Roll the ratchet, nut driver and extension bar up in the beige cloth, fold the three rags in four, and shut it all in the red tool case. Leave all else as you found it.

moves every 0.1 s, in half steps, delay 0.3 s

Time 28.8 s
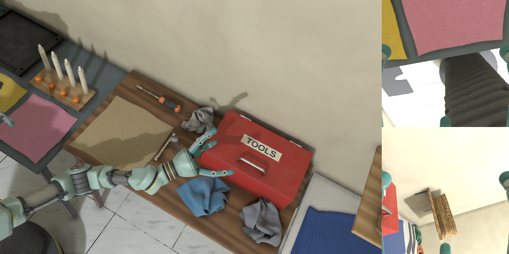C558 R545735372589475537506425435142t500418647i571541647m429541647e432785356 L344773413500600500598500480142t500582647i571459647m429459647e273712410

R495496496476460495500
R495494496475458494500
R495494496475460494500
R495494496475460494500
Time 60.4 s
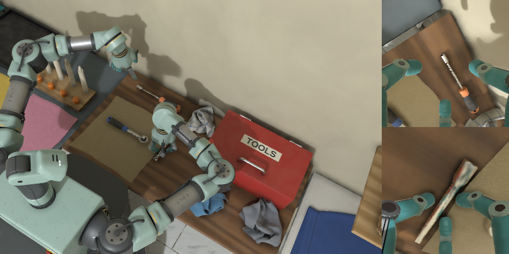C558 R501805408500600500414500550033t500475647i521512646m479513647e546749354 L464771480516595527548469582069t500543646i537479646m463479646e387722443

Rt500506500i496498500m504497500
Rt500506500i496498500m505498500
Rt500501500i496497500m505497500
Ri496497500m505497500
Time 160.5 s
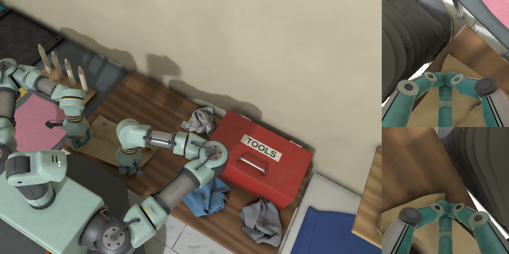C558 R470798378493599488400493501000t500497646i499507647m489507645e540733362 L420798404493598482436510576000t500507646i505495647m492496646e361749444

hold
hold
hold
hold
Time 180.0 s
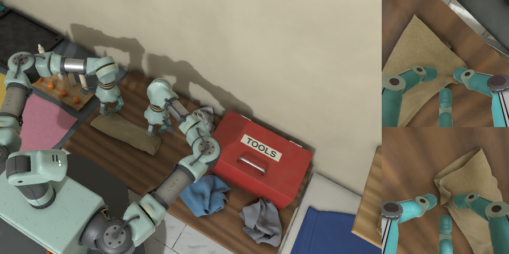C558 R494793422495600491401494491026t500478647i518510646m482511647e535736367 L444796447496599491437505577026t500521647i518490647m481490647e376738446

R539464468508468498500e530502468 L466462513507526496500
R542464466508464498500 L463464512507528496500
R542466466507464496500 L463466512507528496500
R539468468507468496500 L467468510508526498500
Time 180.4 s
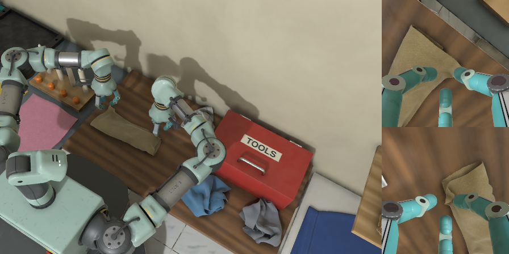C558 R500786419497600494403495478026t500478647i518510646m482511646e539733362 L440788449497600493446504584026t500521647i518490647m481490647e371733445

R532472472505472497500 L470472508506522499500
R524476479504480500500 L478476506505516497500
R517484485503486498500 L484482505503512498500
R509490492502492499500 L492490502502506499500
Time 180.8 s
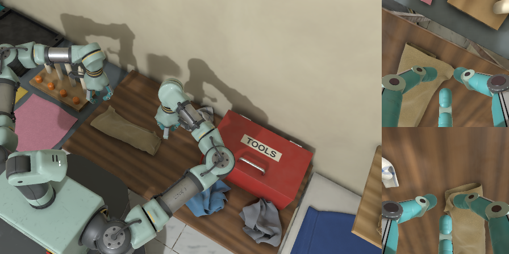C558 R507781413499600498409499458026t500478647i518510646m482511646e545733355 L434783452499600498460501592026t500521647i518490647m481490647e364729444

hold
hold
hold
R502492492502504499500t500496500i504502500m496502500
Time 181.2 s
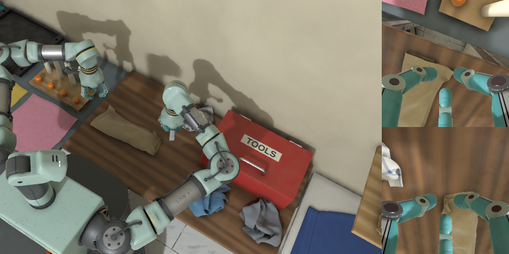C558 R510778411500600500413500450026t500478647i518510646m482511646e547732353 L431781453500600500466500594026t500521647i518490647m481490647e362728443

R508484486503506498500t500488500i511507500m489506500
R517472474506512499500t500480500i518510500m482510500
R525462464510518497500t500483500i516509500
R534450452511524496500m490506500
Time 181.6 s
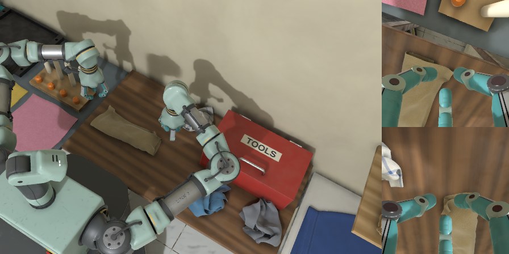C558 R510777411501600501412501452035t500474647i522513646m478513646e547731352 L431781453500600500466500594026t500521647i518490647m481490647e362728443

R539442444513528495500
R545444439515528494500
R548450436516526495500
R552464434516522495500
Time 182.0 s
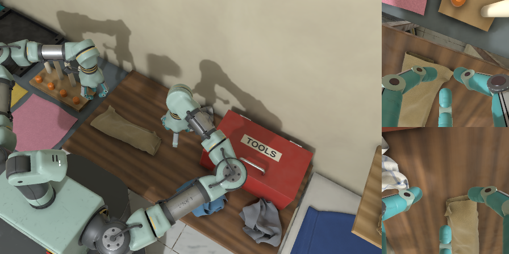C558 R516770404504600507407506463069t500457647i537521647m464521647e552726342 L431781453500600500466500594026t500521647i518490647m481490647e362728443

R555472432514520496500
R559482430513518495500
R562486428513516495500
R562490428514514496500
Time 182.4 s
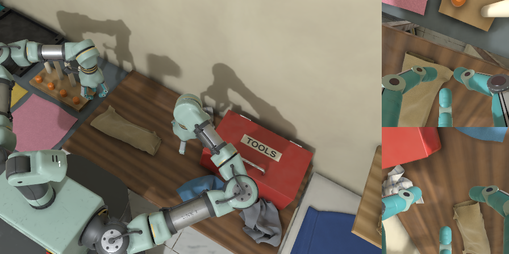C558 R525763393508598516403511478070t500457647i537522646m463521647e557722327 L431781453500600500466500594026t500521647i518490647m481490647e362728443

R562490428514512496500
R562490428514512496500
R563490430513512495500
R563492430513514495500
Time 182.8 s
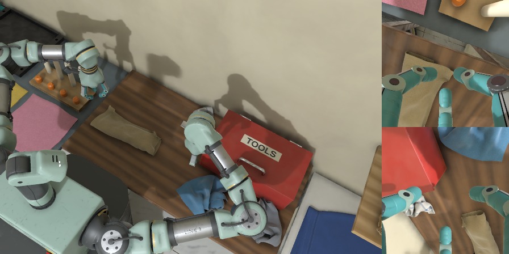C558 R536761381512596523402515488070t500457647i538522646m463521647e561725309 L431781453500600500466500594026t500521647i518490647m481490647e362728443

R564494432513512495500
R565498433515512494500
R567502437515508494500
R571506439515506494500
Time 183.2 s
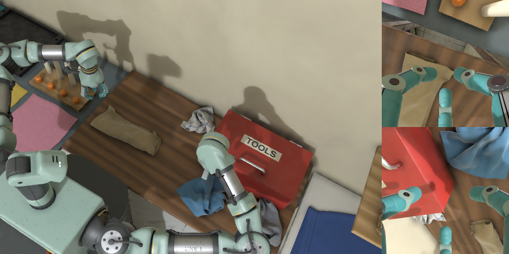C558 R547760370517594530402519497070t500457647i538522646m463521647e562730291 L431781453500600500466500594026t500521647i518490647m481490647e362728443

R571510444515506494500
R568510450515504494500
R558510456512504493500
R543506467509502495500
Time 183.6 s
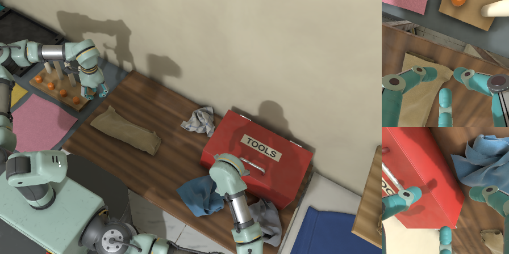C558 R560761359521590538402522503070t500457647i538522646m463521647e559736274 L432781453500600500466500594026t500521647i518490647m481490647e362728443

R529504478505502497500
R514500489
hold
R499498498502500499500
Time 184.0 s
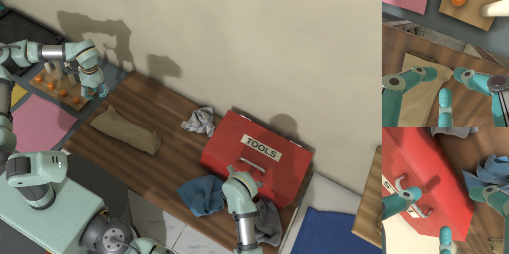C558 R569763353525587543403524506070t500457647i538522646m463521647e556739264 L432781453500600500466500594026t500521647i518490647m481490647e362728443

hold
hold
R496496498
hold
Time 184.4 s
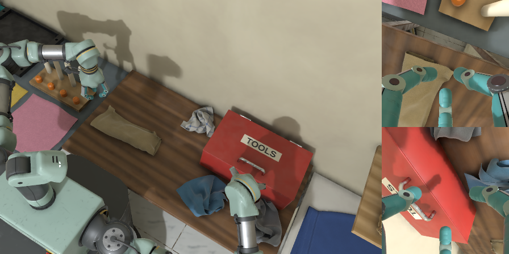C558 R570763353525587543403525506070t500457647i538522646m463521647e555740262 L432781453499600500466500594026t500521647i518490647m481490647e362728443

hold
R496496500
R494496501
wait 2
R497496499
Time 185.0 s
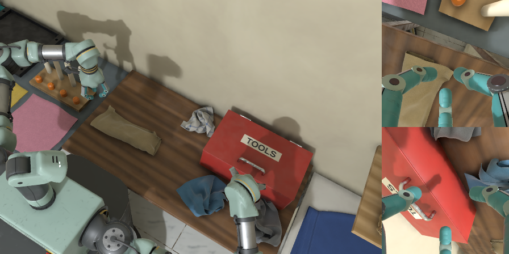C558 R570763353525586544403525506070t500457647i538522646m463521647e555740262 L432781453499600500466500594026t500521647i518490647m481490647e362728443

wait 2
R502498499502500499500t500508500i493496500m504497500
R508498498503500498500t500510500i491495500
R519502496507500496500t500505500i496498500m504497500
R529504494512500493500t500504500i496498500m505498500
R538506494514500489500m505498500
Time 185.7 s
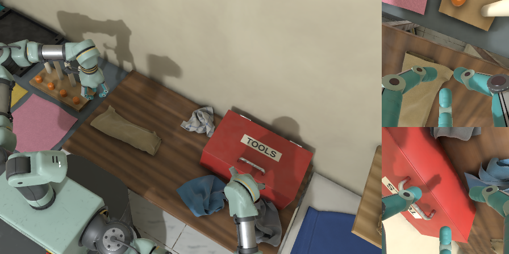C558 R570763353525586544403525506064t500461647i535520647m464520647e555740262 L432781453500600500466500594026t500521647i518490647m481490647e362728443

R547508493518500487500i497498499m503499499
R550508494519500489500t500507498i491495498m508495498
R551510493521500488500t500501500i499500500m501499500
R550508494521500488500t500499500
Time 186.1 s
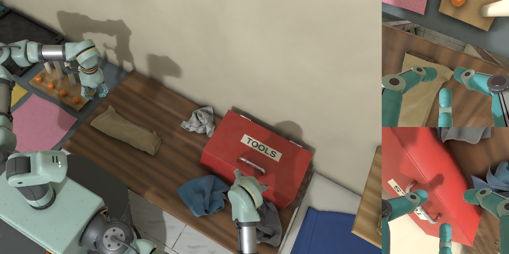C558 R576764353529582549404528508052t500467647i530517647m470518647e552741257 L432781453500600500466500594026t500521647i518490647m481490647e362728443

R550510494520500486500
R548510495519500489500
R547512498519500489500
R545514501521500488500i501500500
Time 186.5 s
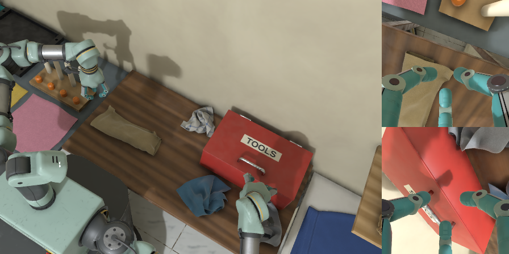C558 R585766352534574559407534512048t500468646i527516646m472516646e549742251 L432781453500600500466500594026t500521647i518490647m481490647e362728443

R543518505521500488500
R537520508521502488500
R531520509517500490500
R522514510514500492500
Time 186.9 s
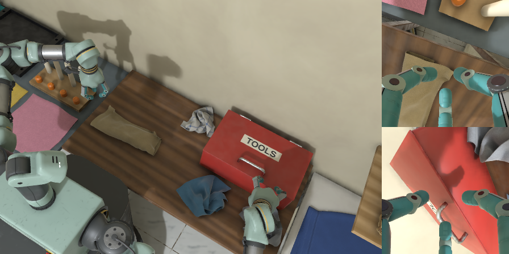C558 R594769352538564567409538516049t500467646i528517646m472516646e546743247 L432781453500600500466500594026t500521647i518490647m481490647e362728443

R514510508510500494500
hold
hold
R499496498
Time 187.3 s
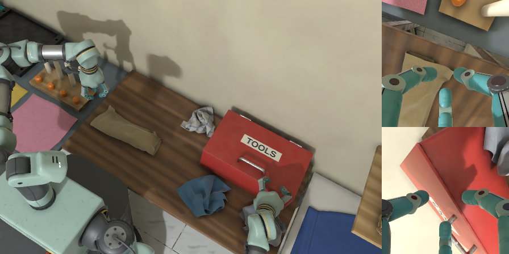C558 R600772354542555572411542520050t500467646i529517646m472516646e546743247 L432781453499600500466500594026t500521647i518490647m481490647e362728443

hold
hold
hold
hold
hold
